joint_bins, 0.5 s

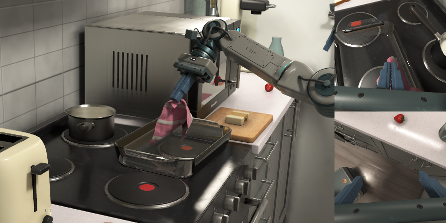R joints 40 10 77 33 -105 128, 719 -252 1084, 20 38 -90, 86 -52 -3, 110. L joints 24 38 82 -7 -100 -105, 564 682 1069, -2 68 -73, 100 3 0, 2. Torso joints 918. Camera -503 1619 1451, 73 -62 -29, -64 -77 4

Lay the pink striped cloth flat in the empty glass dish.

128 128 129 128 128 128 255 112 137 122 155 144 140 9 128
